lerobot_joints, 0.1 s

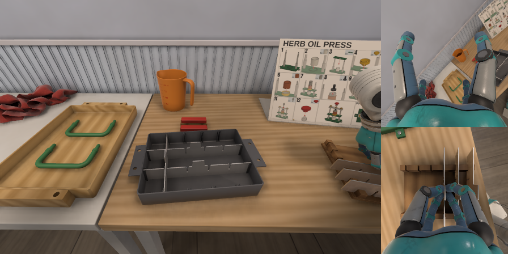R joints 45 83 -93 109 62 -78 -52, 225 -557 65, -33 -47 -82, -25 88 -41, 7, tips 0 -9 124, 12 0 124, 0 11 124, -11 0 124. L joints 64 63 -15 135 -109 68 -39, 418 135 588, 69 -67 -29, -65 -74 16, 126, tips 0 73 123, 73 0 123, 0 -73 123, -73 0 123. Torso joints 557. Base. Head -20 38. Camera 157 -30 364, 74 -27 -62, -34 -94 0
{"right_j1.pos": 44.8, "right_j2.pos": 83.2, "right_j3.pos": -92.6, "right_j4.pos": 109.5, "right_j5.pos": 61.9, "right_j6.pos": -78.3, "right_j7.pos": -51.5, "right_grip.pos": 6, "right_thumb_x.pos": 0.0, "right_thumb_y.pos": -9.3, "right_thumb_z.pos": 123.6, "right_index_x.pos": 11.9, "right_index_y.pos": 0.0, "right_index_z.pos": 123.5, "right_middle_x.pos": 0.0, "right_middle_y.pos": 11.4, "right_middle_z.pos": 123.7, "right_ring_x.pos": -10.7, "right_ring_y.pos": 0.0, "right_ring_z.pos": 123.7, "left_j1.pos": 63.5, "left_j2.pos": 62.8, "left_j3.pos": -14.8, "left_j4.pos": 135.0, "left_j5.pos": -108.6, "left_j6.pos": 67.7, "left_j7.pos": -39.3, "left_grip.pos": 100, "left_thumb_x.pos": 0.0, "left_thumb_y.pos": 72.7, "left_thumb_z.pos": 123.1, "left_index_x.pos": 72.8, "left_index_y.pos": 0.0, "left_index_z.pos": 123.1, "left_middle_x.pos": 0.0, "left_middle_y.pos": -72.8, "left_middle_z.pos": 123.1, "left_ring_x.pos": -72.8, "left_ring_y.pos": 0.0, "left_ring_z.pos": 123.1, "t1.pos": 557.4, "forward.pos": 0.0, "left.pos": 0.0, "turn_left.pos": 0.0, "pan.pos": -20.0, "tilt.pos": 38.1}

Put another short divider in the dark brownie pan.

{"right_j1.pos": 44.8, "right_j2.pos": 83.1, "right_j3.pos": -92.6, "right_j4.pos": 109.4, "right_j5.pos": 62.0, "right_j6.pos": -78.3, "right_j7.pos": -51.5, "right_grip.pos": 0, "right_thumb_x.pos": 0.0, "right_thumb_y.pos": -5.2, "right_thumb_z.pos": 123.5, "right_index_x.pos": 6.0, "right_index_y.pos": 0.0, "right_index_z.pos": 123.0, "right_middle_x.pos": 0.0, "right_middle_y.pos": 5.5, "right_middle_z.pos": 123.2, "right_ring_x.pos": -4.8, "right_ring_y.pos": 0.0, "right_ring_z.pos": 123.2, "left_j1.pos": 63.5, "left_j2.pos": 62.8, "left_j3.pos": -14.8, "left_j4.pos": 135.0, "left_j5.pos": -108.6, "left_j6.pos": 67.6, "left_j7.pos": -39.3, "left_grip.pos": 100, "left_thumb_x.pos": 0.0, "left_thumb_y.pos": 72.7, "left_thumb_z.pos": 123.1, "left_index_x.pos": 72.8, "left_index_y.pos": 0.0, "left_index_z.pos": 123.1, "left_middle_x.pos": 0.0, "left_middle_y.pos": -72.8, "left_middle_z.pos": 123.1, "left_ring_x.pos": -72.8, "left_ring_y.pos": 0.0, "left_ring_z.pos": 123.1, "t1.pos": 557.4, "forward.pos": 0.0, "left.pos": 0.0, "turn_left.pos": 0.0, "pan.pos": -19.9, "tilt.pos": 38.0}
